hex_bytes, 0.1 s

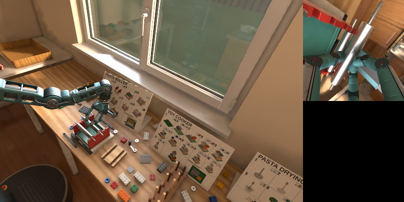R -289 756 644, -49 62 -61, -40 -79 -47, 12, tips 0 -30 153, 6 3 145, -4 3 150. Base. Camera 918, 6 64 76, 99 -10 0

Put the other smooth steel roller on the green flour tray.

7FB7E581F80180F806E4A800800800800800800800800800800800800
